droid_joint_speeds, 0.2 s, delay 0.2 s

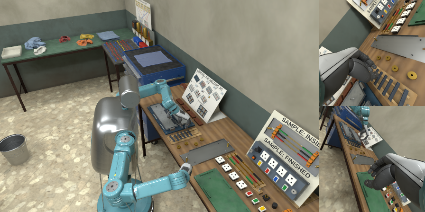R joints 100 106 -74 105 137 -72 -58, 392 -437 192, 15 21 -97, 55 79 26, 22, tips 15 29 124, 22 65 125, 4 65 125. L joints 104 25 -82 119 58 -93 84, 494 33 127, 0 -1 -100, -99 13 0, 10, tips 15 -35 124, 21 -59 125, 5 -59 125. Torso joints 202. Base. Camera 173 -1203 1198, 10 81 -57, 99 -15 -4

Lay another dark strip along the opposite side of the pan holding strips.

[0.00, 0.00, 0.00, 0.00, 0.00, 0.00, 0.00, 0.77, 0.000, 0.000, 0.000, 0.000, 0.000, 0.000, 0.000, 0.000, 0.000, -0.03, -0.03, -0.06, -0.52, -0.14, -0.28, 0.34, 0.90, 0.000, 0.000, 0.000, 0.000, 0.000, 0.000, 0.000, 0.000, 0.000, 0.000, 0.000, 0.000, 0.00]
